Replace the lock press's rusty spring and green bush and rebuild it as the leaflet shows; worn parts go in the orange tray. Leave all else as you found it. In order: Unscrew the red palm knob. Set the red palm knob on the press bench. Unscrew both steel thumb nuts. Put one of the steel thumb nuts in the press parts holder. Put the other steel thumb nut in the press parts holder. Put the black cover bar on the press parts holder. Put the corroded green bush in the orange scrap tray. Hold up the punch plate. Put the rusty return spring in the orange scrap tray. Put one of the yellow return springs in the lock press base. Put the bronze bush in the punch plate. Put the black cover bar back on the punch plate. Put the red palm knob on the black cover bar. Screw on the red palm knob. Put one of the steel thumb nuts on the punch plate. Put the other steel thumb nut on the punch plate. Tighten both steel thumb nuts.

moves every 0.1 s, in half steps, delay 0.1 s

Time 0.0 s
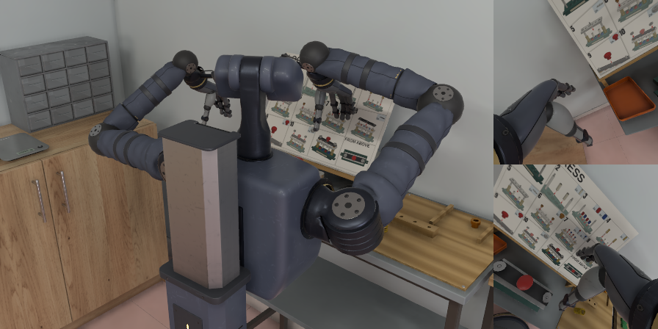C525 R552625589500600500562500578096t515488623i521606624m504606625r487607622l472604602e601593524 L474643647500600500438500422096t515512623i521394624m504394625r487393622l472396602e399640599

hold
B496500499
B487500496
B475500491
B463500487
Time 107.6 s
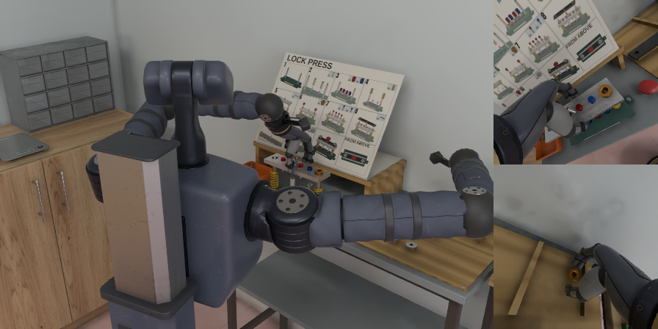C525 R648684557500600500586500551044t515517624i524577625m506576625r490540566l479539559e603626467 L533660592500600500430500428050t515486624i525422625m506422625r490458556l478458551e441617606

L498508501
L500508500
L499508498
L499508498
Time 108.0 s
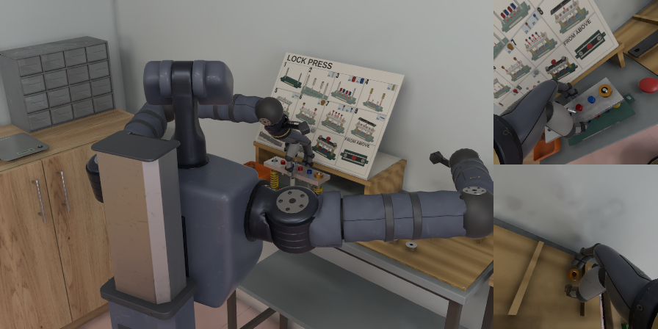C525 R648684557500600500586500551044t515517624i524577625m506576625r490540566l479539559e603626467 L533662593500600500430500428050t515486624i525422625m506422625r490458556l478458551e441618607

L499508498
L500508500
L500508500
L499506498
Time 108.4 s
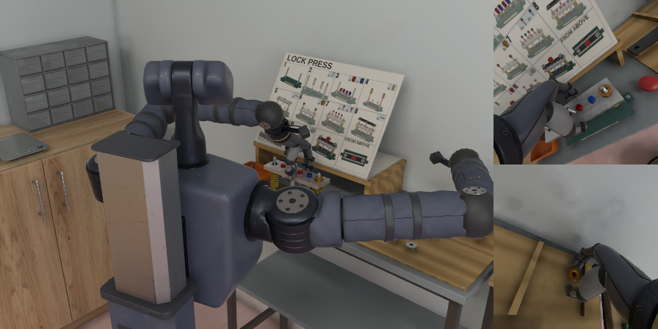C525 R648684557500600500586500551044t515517624i524577625m506576625r490540566l479539559e603626467 L533665593500600500430500428050t515486624i525422625m506422625r490458556l478458551e441620607

L498506499
L498504501t505456486i497522495
hold
L500498500
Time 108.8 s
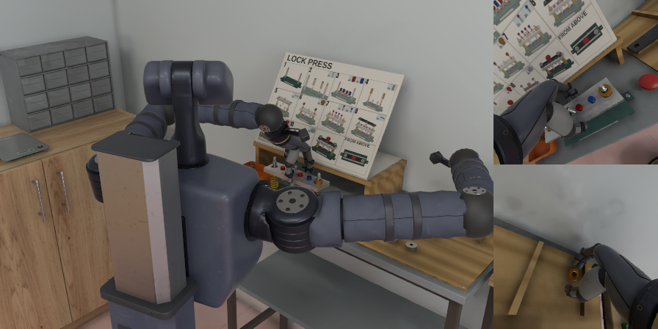C525 R648684557500600500586500551044t515517624i524577625m506576625r490540566l479539559e603626467 L533667593500600500430500428050t516486624i525422625m506422625r490458556l478458551e441621607

hold
hold
Rt500501500i500499500m500499500 L499498498t503460488i498521496m499519494
Rt500510500i500490500m500490500 Lt501481497i499509499m500509498
Rt500512500i500488500m500488500 Lt500501500i500499500m500499500
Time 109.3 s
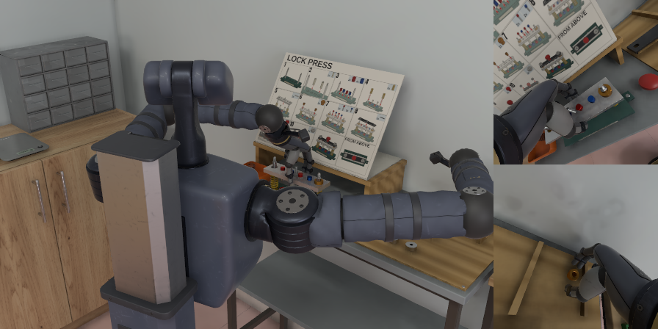C525 R648684557500600500586500551043t515518624i524576625m506576625r490540566l479539559e603626467 L533667592500600500430500428050t516486624i525422625m505422625r490458556l478458551e441621607

Ri500488500m500488500 Lt500502500i500498500m500498500
Rt500509500i500493500m500495500 Lt500503500i500497500m500497500
Rt500502500i500495500m501495500 Lt500503500i500497500m500497500
Rt500499500i500499500m500499500 Lt500509499i500491500m500492500r500502502l500501501
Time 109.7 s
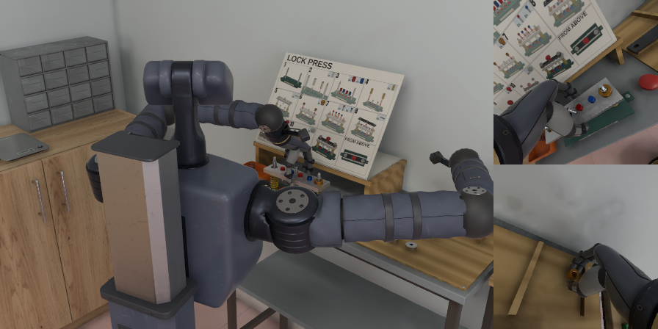C525 R648684557500600500586500551019t515529624i524563626m506564626r490540566l479539559e603626467 L533666592500600500430500428056t516490625i524419626m506419625r490458556l478458551e441621607

Rt500506498i499496499m500495498r500500498l500500499 Lt499510500i500489500m500489500r500502506l500501503
Rt501515495i499494497m499493496r500500497l500500497 Lt499507500i499493500m500493500r500500505l500501503
Rt502519494i499492497m500492496l501500497 Lt499502500r500500503l501502506
Rt502519494i499491497m500490496r500500497 Lt500499500r500500502
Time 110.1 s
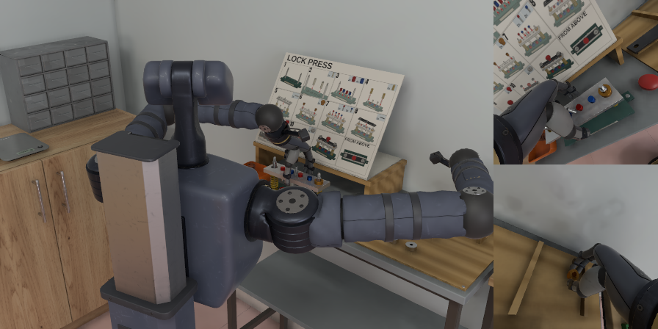C525 R648684557500600500586500551017t515530624i524562625m506562625r490540564l479539557e603626467 L533666592500600500430500428075t515499624i524409626m506409625r490459561l478460554e441621607

R500492500r500500497l501501498 L498492501r500500502l500500503
R500480500l500500498 L498480501t500499500r500500502l500500502
R495462497r500500497l500500498 L500468500r500500502e501478496
R489446497500498500500r500500497l500500498 L500458500r500500502e500470494
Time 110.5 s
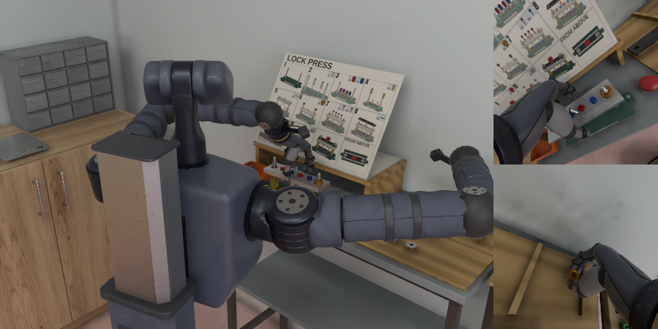C525 R648681557500600500586500551016t516530624i524561625m506562625r490540561l479540555e603626467 L533664592500600500430500428074t515498624i524409626m506409625r490459563l478461558e441620607

R469440492500496500500 L496450501r500500502
R444442485500496500500r500501498l500501498 L490448507
R421454479500496500500 L475450520r500501501
R403468476500494500500 L459454533
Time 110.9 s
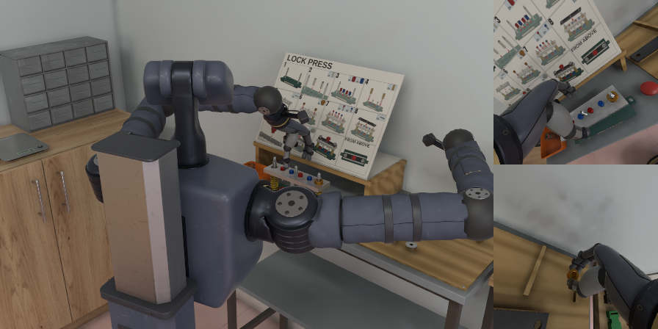C525 R639669555500600500585500553016t516530624i524561625m506562625r490540558l479540553e602625463 L532653594500600500430500428074t515497624i524409626m506409625r490459565l478461559e440614606

R395478474r499501498l500501499 L439466549
R392482473498496501500 L424476560
R390484474498494501500 L415484566e408506506
R390484474501494502500r500502499 L414488569e406508500
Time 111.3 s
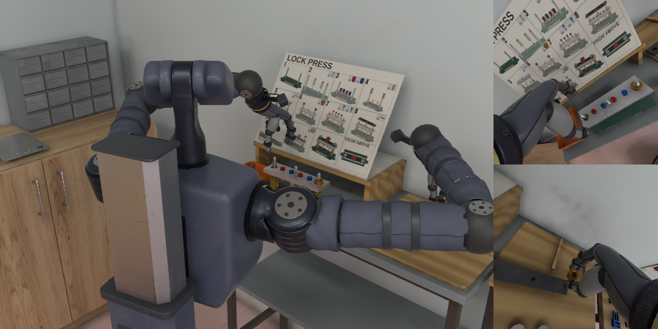C525 R617664549501600500583499556016t516530624i524561625m506562625r490541556l478541551e601627455 L518647605500600500430500428074t515497624i524409626m506409625r490460566l478461559e426613608

R392484479501494502500 L414490569e409512495
R393484491499494502500e501474516 L414490569
R396478514e507456544 L412488571
R398474536498496501500e507442575 L412490571
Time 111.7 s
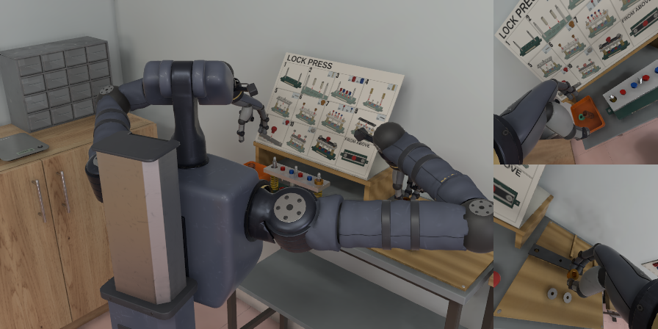C525 R593660546501600501580499560016t516530624i524561625m506562625r490543556l478542551e600625454 L499644620500600500430500428074t515497624i524409626m506409625r490460566l478461559e406616607

R404474555498494501500e503434597 L414490569
R413472567498494501500e497432603 L418490568
R418474570499494502500e485436606 L424490562
R418474570501494502500e474442605 L432492553
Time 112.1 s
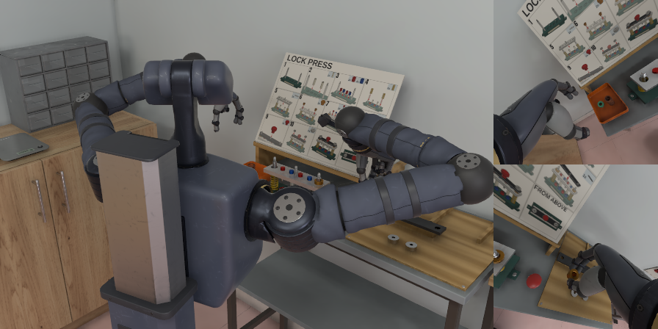C525 R574655558501600500578500563016t516530624i524561625m506562625r490543556l478542551e601612473 L481642635500600500430500428074t515497624i524409626m506409625r490460566l478461559e390619603

R416474570e467446603 L446494543
R417478572500496500500e459452603 L456494536
R417484572500494500500e454460599 L468496526
R417488572501494502500 L478496517
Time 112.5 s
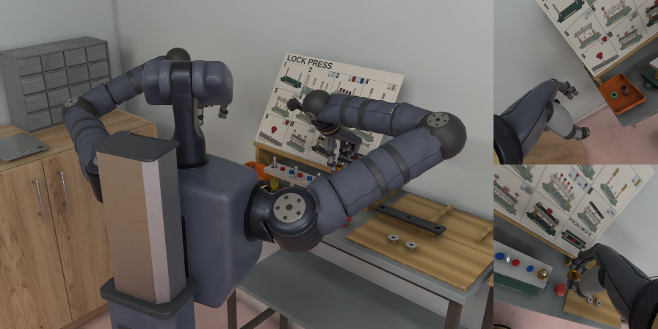C525 R555650574501600500576500565016t516530624i524561625m506562625r490543556l478542551e594599496 L470641644500600499430500428074t515497624i524409626m506409625r490460566l478461559e383621600

R417490572501494502500 L490498507
R417494572502494499500
R419496571502494499500 L500500500
R420496569
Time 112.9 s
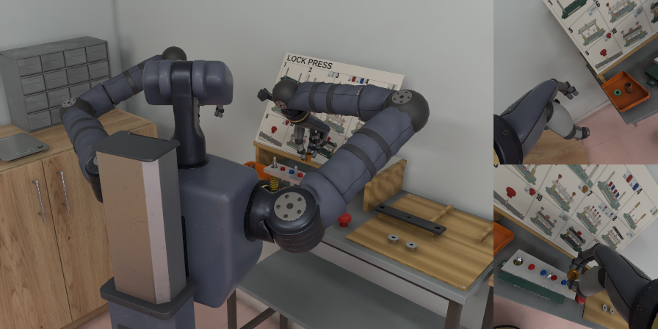C525 R537648590501600500573500569016t516530624i524561625m506562625r490543556l478542551e581594517 L468640646500600500430500428074t515497624i524409626m506409625r490460566l478461559e382622600

R427496563501496502500
R435498554e440494551
R450508544502496499500
R462516534502496499500
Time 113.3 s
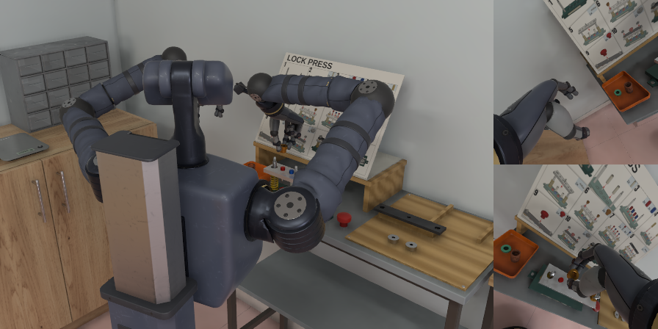C525 R522648603500600499571500570016t516530624i524561625m506562625r490543556l478542551e567593532 L468640646500600500430500428074t515497624i524409626m506409625r490460566l478461559e382622600

R477518521
R490518509
R498512501
hold
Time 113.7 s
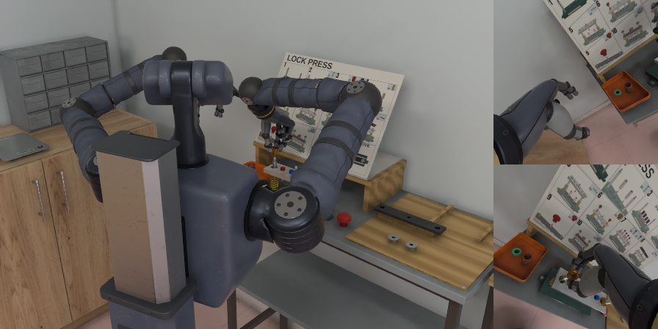C525 R518652607500600500570500571016t516530624i524561625m506562625r490543556l478542551e562595537 L468640646500600500430500428074t515497624i524409626m506409625r490460566l478461559e382622600

R500500500
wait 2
Rt503519494m499491497
hold
R502500499
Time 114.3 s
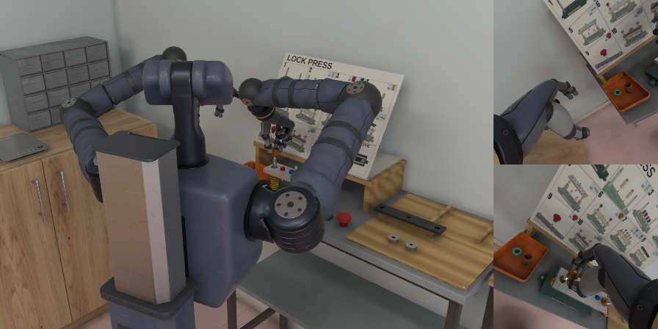C525 R518652608500600500570500571016t516530624i524561625m506562625r490543556l478542551e562595537 L468640646500600500430500428074t515497624i524409626m506409625r490460566l478461559e382622600

hold
hold
R499500498
R499502498
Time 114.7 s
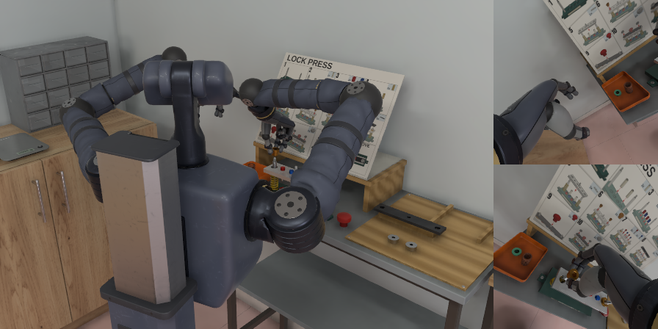C525 R518652608500600500570500571016t517530624i524562625m506561625r490543556l478542551e562595537 L468640646500600500430500428074t515497624i524409626m506409625r490460566l478461559e382622600

hold
R500506500
R500510500
R499512498
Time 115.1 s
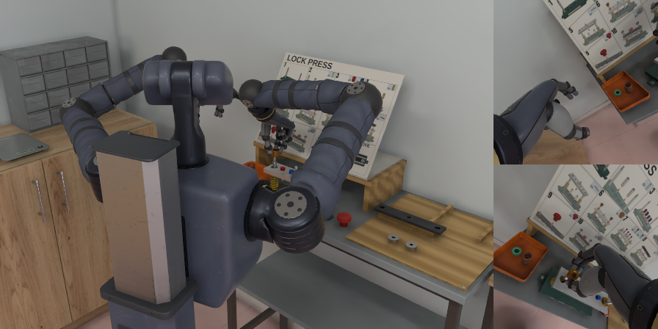C525 R518653607500600500570500571016t517530624i524562625m506561625r490543556l478542551e562595537 L468640646500600500430500428074t515497624i524409626m506409625r490460566l478461559e382622600

R499510498t501518494i498491497
R500510500
R500510500
R500510500
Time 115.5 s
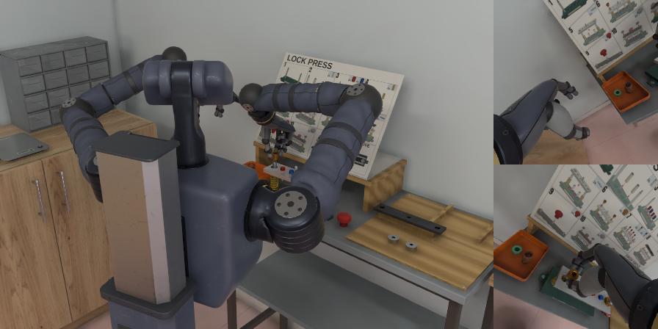C525 R518656607500600500570500571016t517530624i524562625m506561625r490543556l478542551e562597538 L468640646500600500430500428074t515497624i524409626m506409625r490460566l478461559e382622600

R500510500
R500512500
R500512500
R499512498
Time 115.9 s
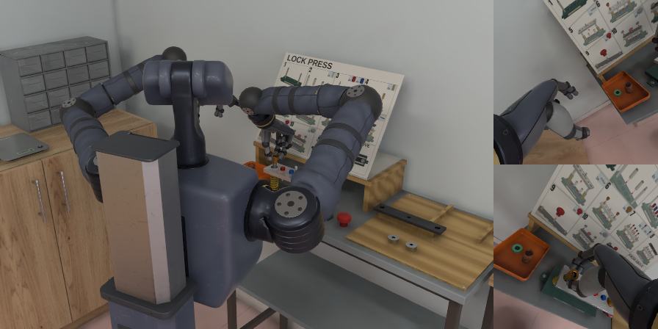C525 R518658607500600500570500571016t517530624i524562625m506561625r490543556l478542551e562598539 L468640646500600500430500428074t515497624i524409626m506409625r490460566l478461559e382622600

R499512498t500518494
R500510500
R500510500
R500510500
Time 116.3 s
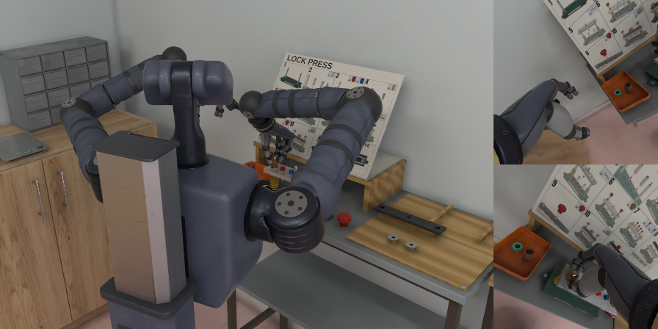C525 R518661607500600500570500571016t516530624i524562625m506562625r490543556l478542551e562599539 L468640646500600500430500428074t515497624i524409626m506409625r490460566l478461559e382622600

R499512498
R499510498
R500508500
hold
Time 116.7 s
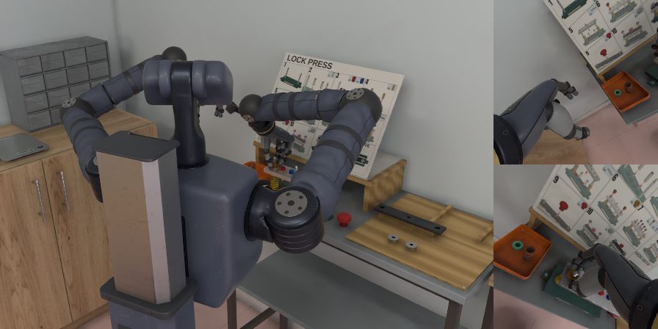C525 R518663607500600500570500571016t516531624i524562625m506562625r490543556l478542551e563600540 L468640646500600500430500428074t515497624i524409626m506409625r490460566l478461559e382622600

hold
Rt500510497i499495499m500495498
Rt500501500i500499500m500499500
Rt500499500i500501500m500501500
